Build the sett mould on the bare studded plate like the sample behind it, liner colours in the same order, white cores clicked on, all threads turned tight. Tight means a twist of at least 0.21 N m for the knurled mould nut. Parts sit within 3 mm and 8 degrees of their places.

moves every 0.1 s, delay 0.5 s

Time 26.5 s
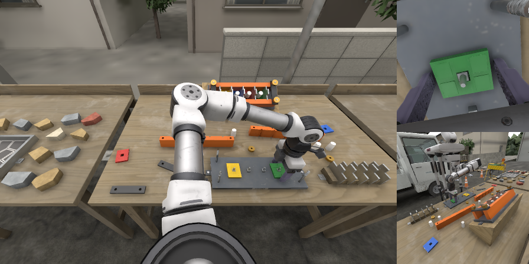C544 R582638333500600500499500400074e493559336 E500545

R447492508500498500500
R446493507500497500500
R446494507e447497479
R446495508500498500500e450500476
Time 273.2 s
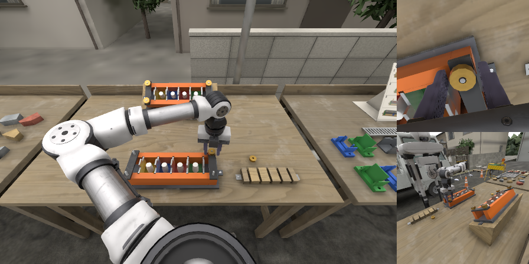C544 R514625346500600500599500510038e432565307 E500545

R500500500500451500477
R500500500500468500500
R500500500500487500500
R500500500500497500500
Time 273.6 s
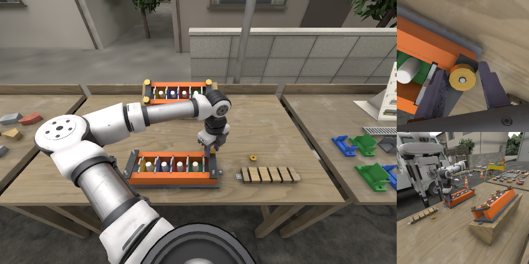C544 R515624346500600500563500577038e433560306 E500545

hold
hold
hold
hold
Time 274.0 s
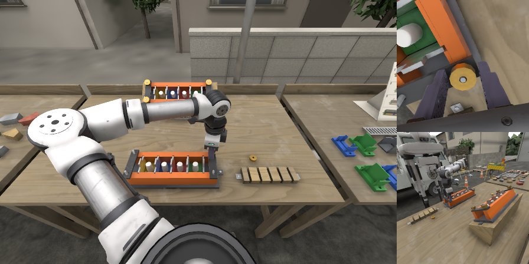C544 R515624345500600500520500598038e433557305 E500545

hold
R500500500500522500500e499509502
R500500500500545500500
R500500500500553500500
R500500500500554500500
R500500500500554500500
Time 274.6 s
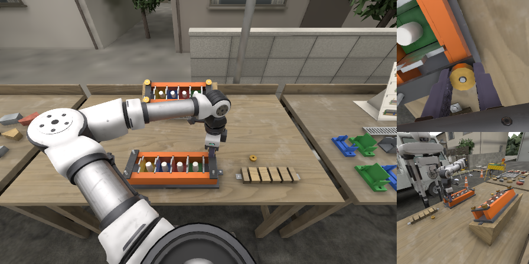C544 R515624346500600500519500598027e433557305 E500545

R500500500500554500500e498512501
R500500500500554500500
R500500501500554500500
R500500501500554500500
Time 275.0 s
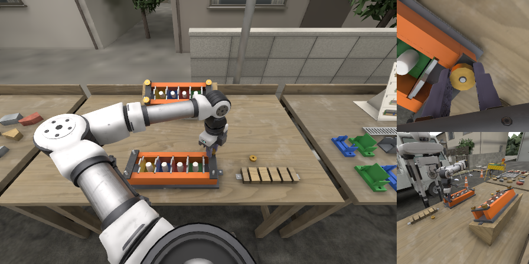C544 R514624346500600500580500560027e433562306 E500545

R500500501500554500500
R500500501500554500500e499511501
R501500501500554500500
R501500501500554500500
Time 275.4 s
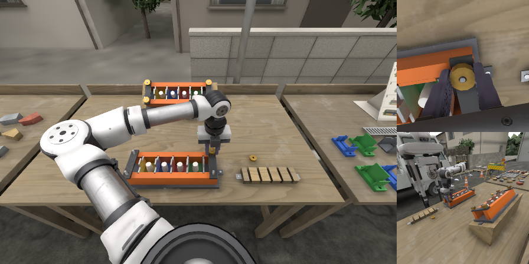C544 R514624346500600500599500484027e432566307 E500545

R501500501500554500500
R501500500500554500500
R501500500500554500500e500509501
R501500500500554500500
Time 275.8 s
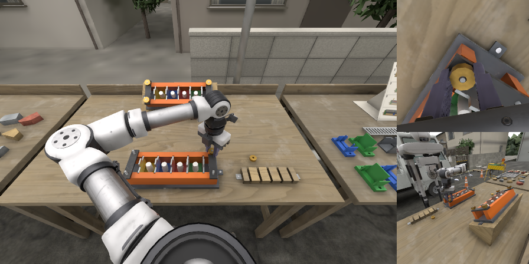C544 R514624346500600500557500418027e432570307 E500545

R501500500499554500500
R501500500499555500500
R501500500500553500500
R501500500500547500500
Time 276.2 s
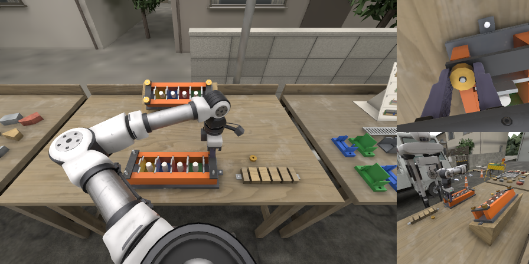C544 R514624346500600500479500402027e432573307 E500545

R501500499500540500500
R501500499500532500500e502506502
R501500499500524500500
R501500499500517500500
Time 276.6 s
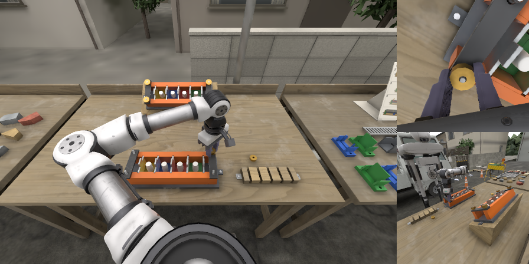C544 R514624346501600500415501447027e432575307 E500545

R501500499500511500500
R501500499500506500500
hold
hold
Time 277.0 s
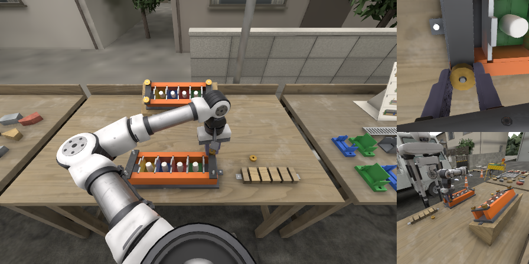C544 R514624346500600500400500493027e432578308 E500545

R501500499500501500512
hold
hold
hold
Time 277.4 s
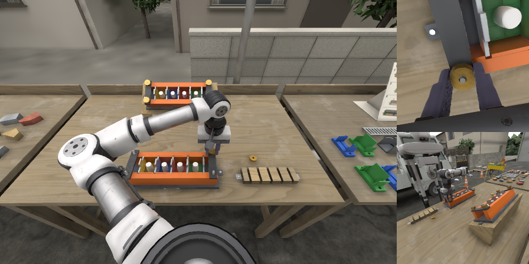C544 R514624346500600500400500503027e432578308 E500545

hold
hold
R501488501
R504477501499498500506e503480503
R514479501499491500500e509478509
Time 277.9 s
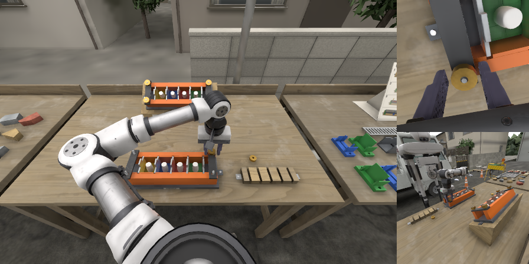C544 R515624345500600500400500504039e432578308 E500545

R523488501500485500500e516484515
R530496502500483500500
R533501502500482500500
R533505502500482500500
R533508502500482500500
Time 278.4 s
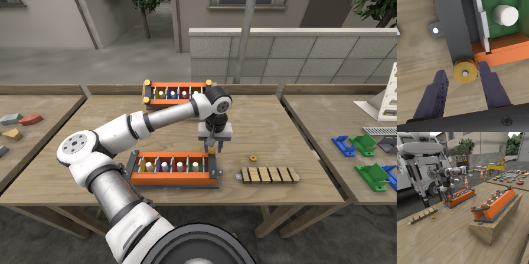C544 R516618346500600500400500501039e435571310 E500545

R533510502500482500500
R532511502500482500500
R532511502501482500500
R532512502501482500500
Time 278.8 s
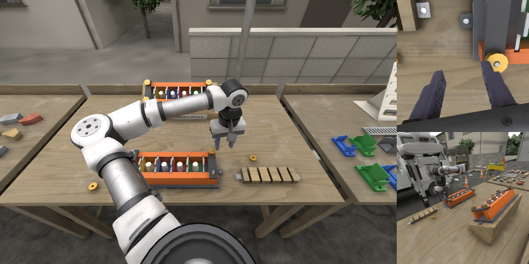C544 R529617346500600499403500475045e445568319 E500545

R532512502500482500500
R531512502500482500500
R530510502501484499500
R526509502501486499500
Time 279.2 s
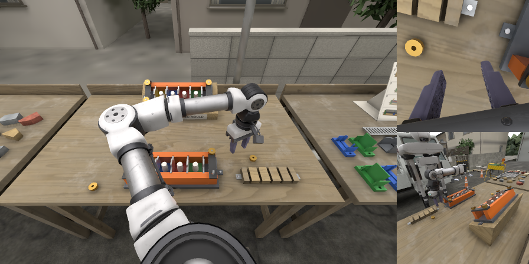C544 R543621347500600499414500450045e457567327 E500545

R515505501500492500500
hold
hold
R499500500
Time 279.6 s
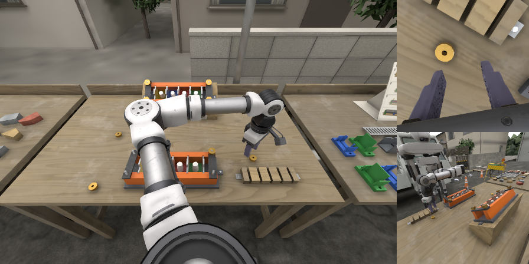C544 R557626348500600500430500428045e469568332 E500545

hold
hold
R497510502
R495521504
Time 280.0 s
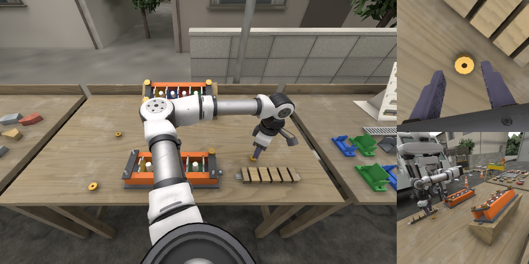C544 R563628348500600500438500422045e473569334 E500545

R496525504
R497524502
R499519501
R500514500
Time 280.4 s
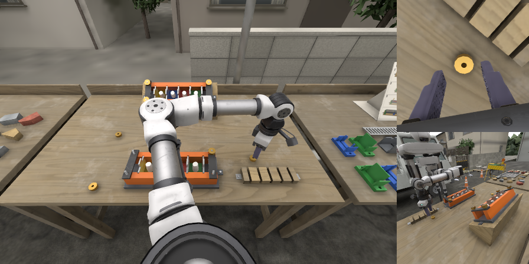C544 R562629348500600500438500422045e472570334 E500545

R500507500
hold
hold
R500500500500500500479
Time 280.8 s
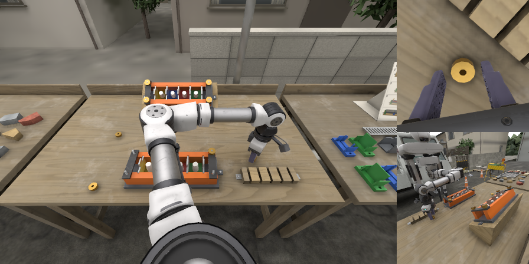C544 R561639350500600500438500422045e471574334 E500545

hold
hold
hold
hold
hold
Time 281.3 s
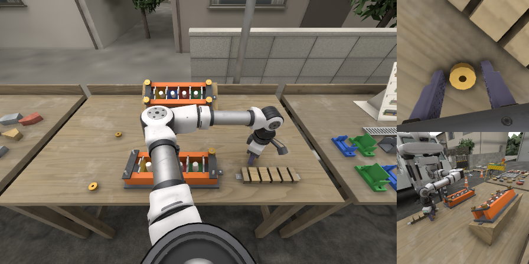C544 R561641350500600500438500422045e471575334 E500545

R500500500500500500494
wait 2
R498488498500499500500
R494477496500496500500
R483473491500490500500
R473476485500485500500e472490488
R467479482500483500500
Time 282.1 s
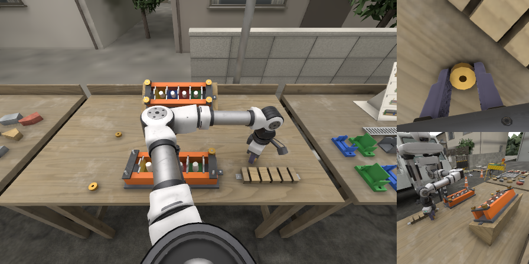C544 R561641350500600500438500422029e472575334 E500545

R465481481500482500500
R465482480500482500500
R465482480499482500500
R465482480499482500500
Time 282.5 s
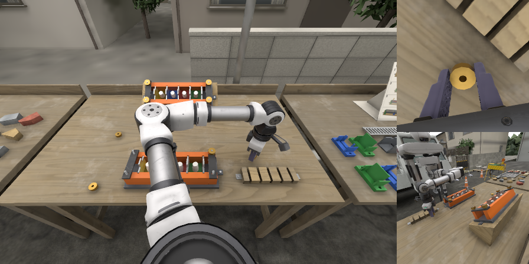C544 R556632347500600500446500416029e464570330 E500545

R465482480500482501500
R465483480500483501500
R465485480500483500500
R464490480500483500500
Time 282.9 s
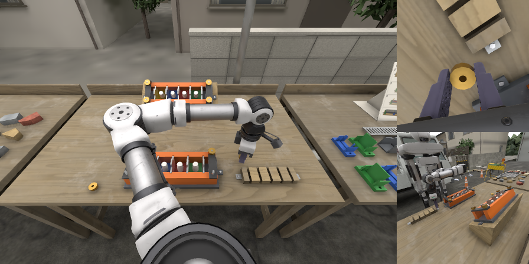C544 R541624338501600501470501405029e449565321 E500545

R465496480499483500500
R472503484499486500500
R481508489500489500500
R490506495500494501500
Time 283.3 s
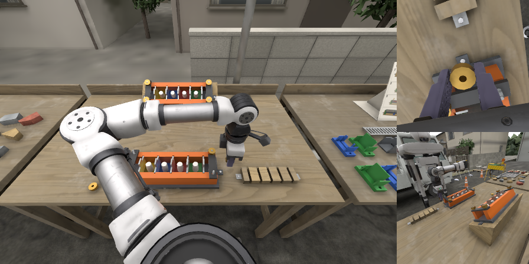C544 R525617330500600501496501400029e434561308 E500545

R497502498
hold
hold
hold
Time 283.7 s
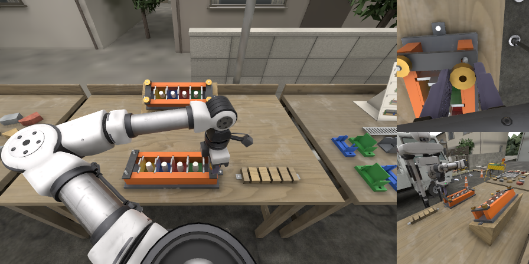C544 R512616322501600500519500402029e424561294 E500545

R501500501
R503501501
R504501501
R504501501
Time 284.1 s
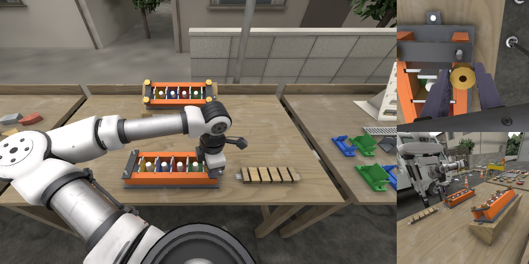C544 R510617321500600500523500403029e424561294 E500545

R504501501
R504501501
R504501501
R504501502
R503501502
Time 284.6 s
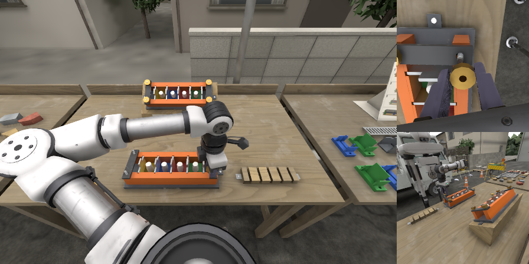C544 R512618322500600500523500403029e425560295 E500545

R503501501
R502502500
R501504500
R500505500
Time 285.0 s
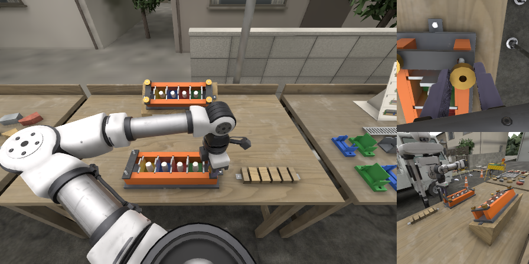C544 R513618322500600500523500403029e426560297 E500545

R500505500
R500504500
R500504500
R500505500
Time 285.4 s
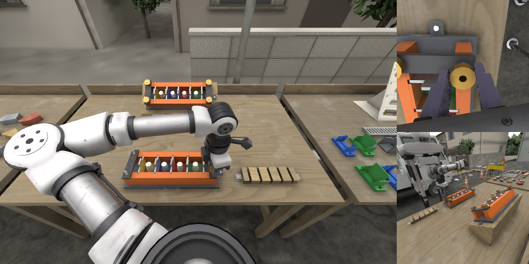C544 R514619323500600500523501403029e427561298 E500545

R500505500
R500503500
hold
hold
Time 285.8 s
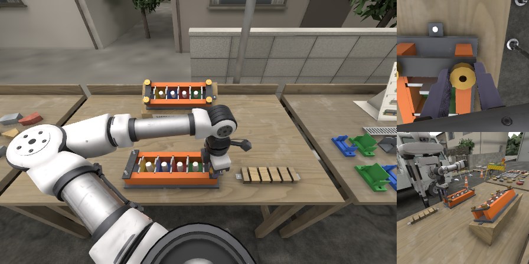C544 R514621323500600500523500403029e427562298 E500545

R500501500500520500500
R500501500500541500500e500515503
R500501500500550500500
R501501500500550500500
R501501500500550500500
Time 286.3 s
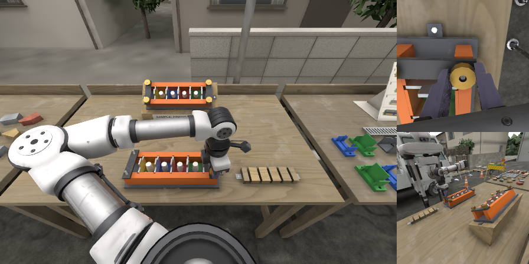C544 R514622323500600500523500403029e427562299 E500545

R501501500499550500500
R501501500499551500500
R501501500500551500500
R501501500500550500500
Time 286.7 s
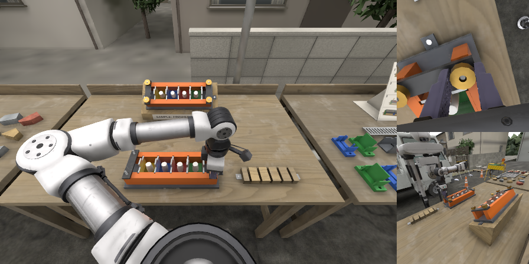C544 R514622323500600500466500406029e426568300 E500545

R501500500500550500500e502513503
R501500500500551500500
R501500500499551500500
R501500500499550500500e500493500
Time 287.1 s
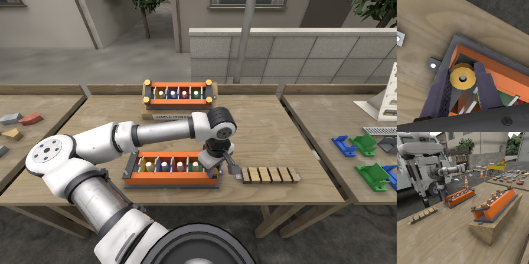C544 R514623323500600500412500453029e426572300 E500545

R501500500500550500500
R501500500500550500500
R501500500500547500510
R501500500500530500509
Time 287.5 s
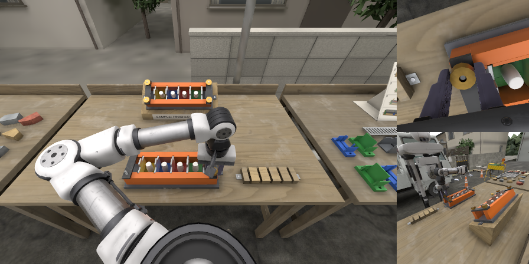C544 R514623322500600500403500526029e427577301 E500545

R501500500500511500500
hold
hold
hold
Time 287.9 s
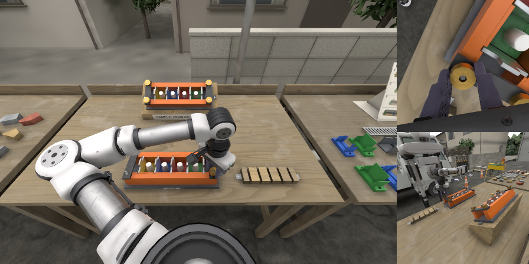C544 R514623322500600500446500584029e427577301 E500545

R500500500500496500500
R500500500500477500500
R500500500500457500500
R499500500501447500500
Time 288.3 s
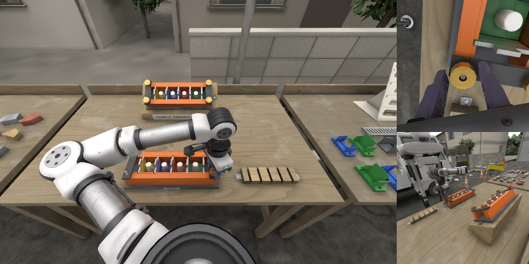C544 R514623322500600500461500592038e427577302 E500545

R499500500501445500500
R500500500500445500500
R501500500500445499500
R500500500500445499500
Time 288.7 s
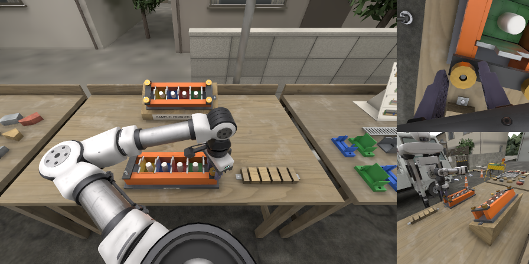C544 R514623322500600500441500581038e427575301 E500545

R500500500500445500500
R500500500500445500500
R500500500500445500500
R499500500500445500500
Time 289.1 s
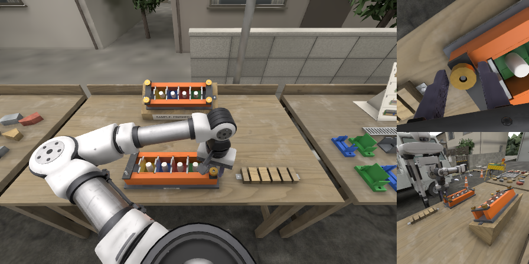C544 R514623323500600500401500512038e427570300 E500545

R500500500501445500500
R500500500501445500500
R500499500500445499500e501481494
R500500500500445499500
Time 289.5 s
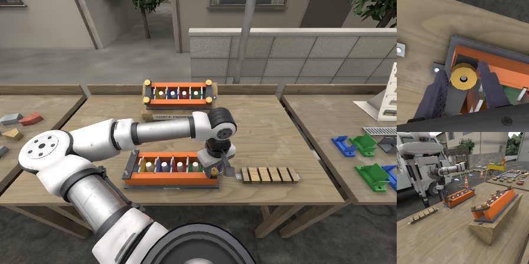C544 R514623322500600500424500435038e427564299 E500545

R500500500500445500500
R500500500500445500500
R500500500501445500500
R499500500501445500500e499500499
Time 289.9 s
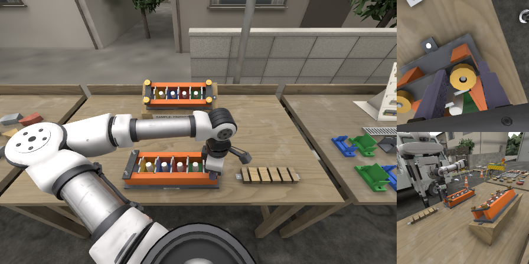C544 R514623322500600500496500400038e427557297 E500545

R500500500500445500500e498504501
R500500500500445499500
R500500500500445500500e500500500
R500500499500445500500e499504501
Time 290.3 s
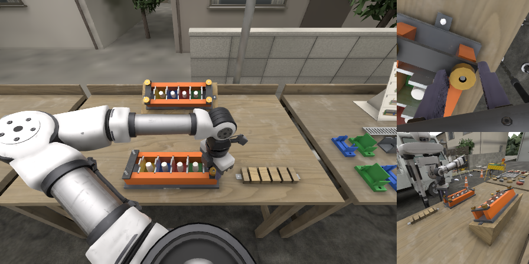C544 R514623323500600500571500429038e429549296 E500545

R500500500500449500485
R500500500500467500500
R500500500500486500500
R500500500500496500500
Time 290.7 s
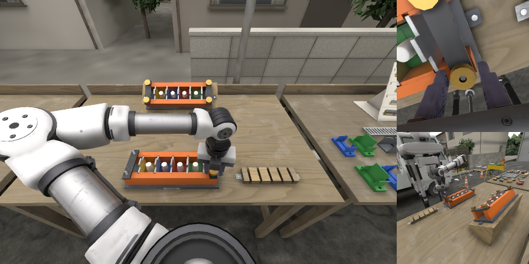C544 R514623322500600500600500504038e429549296 E500545

hold
hold
R500500500500500500493
R500500500500500500504
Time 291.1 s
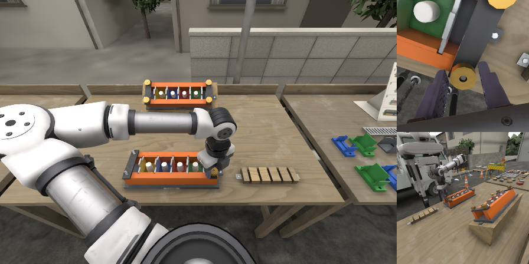C544 R514623322500600500580500560031e429547295 E500545

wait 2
R500500500500523500500
R500500500500546500500e495517503
R500500500500554500500
R500500500500555500500
R500500500500555500500
R500500500500555500500
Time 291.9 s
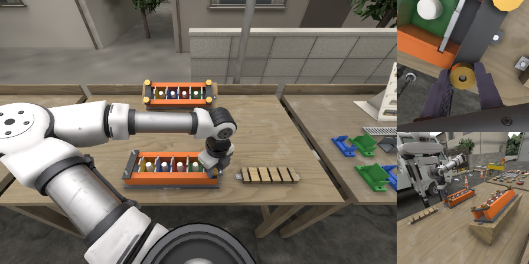C544 R514623322500600500581500559029e429548296 E500545

R500500500500555500500e498519504
R500500500500555500500
R501500500500555500500
R501500500500555500500
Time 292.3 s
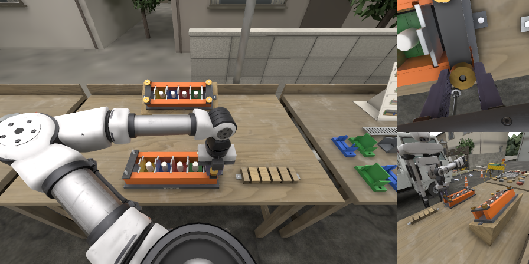C544 R514623322500600500598500482029e427555297 E500545

R501500500500555500500
R501500500500555500500
R501500500500555500500e502514504
R501500500500555500500
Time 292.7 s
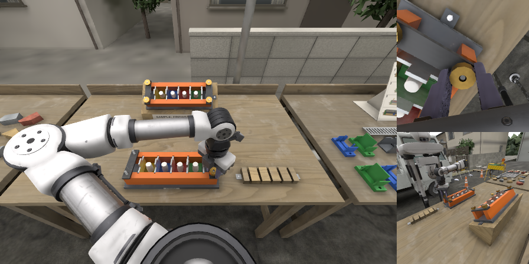C544 R514623322500600500554500416029e426563298 E500545

R501500500499555500500
R501500500499555500500
R501500500500555500500e501514503
R501500499500555500500
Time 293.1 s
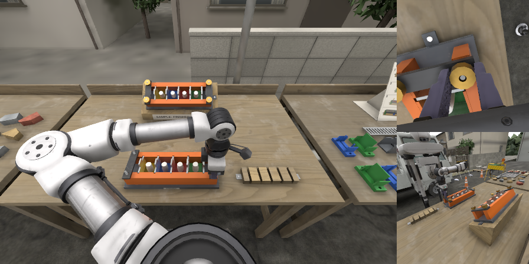C544 R514623322500600500474500403029e426569299 E500545

R501500499500555500500
R501500499500555501500
R501500499500555501500e501492501
R501500499499555500500
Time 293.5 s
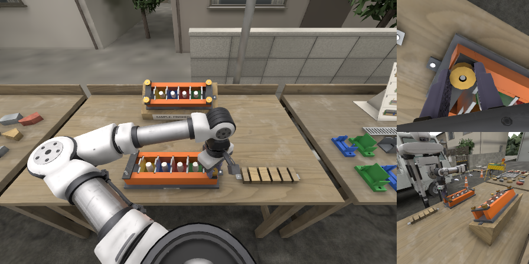C544 R514623323500600500412500453029e426574300 E500545

R500500499499555500500
R500500499500551500510
R500500499500532500509
R500500499500512500500
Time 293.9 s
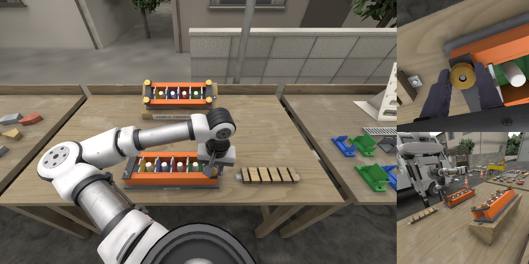C544 R514623323500600500406500533029e427576301 E500545

hold
hold
hold
hold
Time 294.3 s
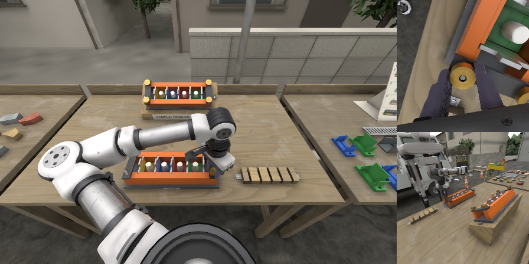C544 R514623322500600500454500589029e427578301 E500545

hold
R500500500500496500500
R500500500500477500500
R500500500500456500500
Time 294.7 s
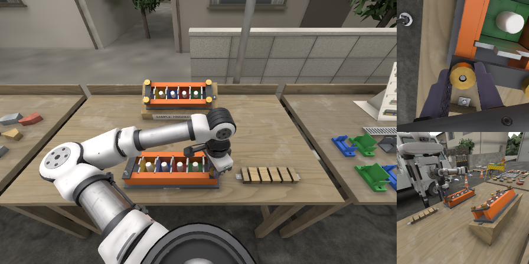C544 R514623322500600500458500591034e427578301 E500545

R500500501500446500500
R500500501500445500500
R500500500500445500500
R500500500500445500500
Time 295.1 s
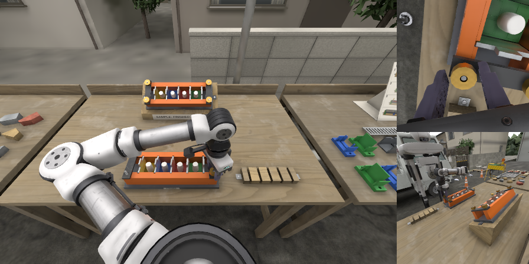C544 R514623322500600500452500588038e427577301 E500545

R500500500500445500500
R500500500500445500500
R500500500501444499500
R500500500501444499500
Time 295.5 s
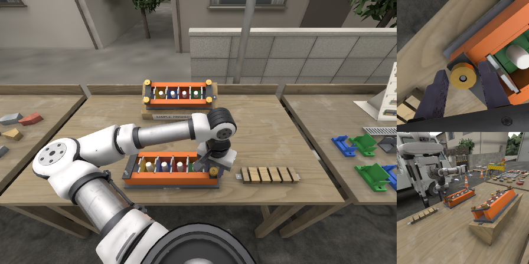C544 R514623322499600500404500528038e427572301 E500545

R500500500500445500500
R500500500500445500500
R500500500500445500500
R500500500500445499500
